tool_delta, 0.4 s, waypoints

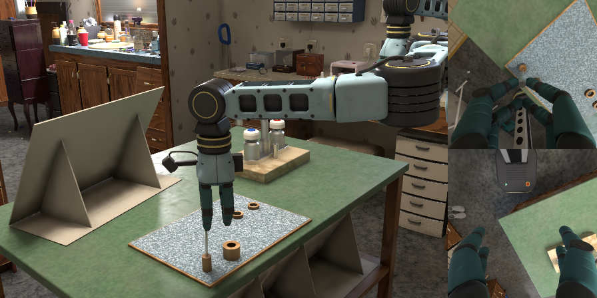R 447 271 1273, 0 100 0, -90 0 -43, 112, tips 19 -66 131, 19 66 131, -19 66 131, -19 -66 131. L -24 401 793, 0 100 0, -11 0 99, 9, tips 18 12 131, 19 -13 131, -19 -6 128, -19 6 128. Base. Camera 1356, -1 32 95, 100 3 0

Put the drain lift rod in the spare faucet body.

R500500500 L490520454500500500491t500492497i500513495m500506497r500494497 B500500500
